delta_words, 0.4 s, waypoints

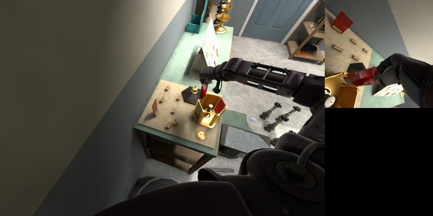R 215 474 469, 25 94 25, -71 0 70, 0, tips 13 36 103, 20 44 105, 6 44 104, -9 36 47, -18 35 43. Base. Head -18 56. Camera 719, 0 83 56, 100 0 0

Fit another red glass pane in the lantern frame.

R right 8 down 45 near 8t504532480i495481490m497482487r500500500l500500500 B500500500 E501500
